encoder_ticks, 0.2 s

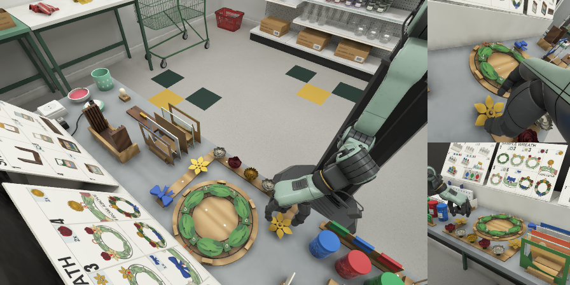R joints -20 14 114 -27 -98 55, 617 117 58, 14 16 -98, 74 -67 0, 34, tips 19 19 149, 19 93 150, 8 53 90, -14 48 80. Torso joints 630. Camera 933 227 711, -34 -56 -76, -86 52 1
1817,2204,3340,1738,936,2678,34,19,19,149,19,93,150,8,53,90,-14,48,80,630

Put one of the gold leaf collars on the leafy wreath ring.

1816,2196,3335,1739,948,2684,34,19,19,149,19,92,150,8,53,90,-14,48,81,630
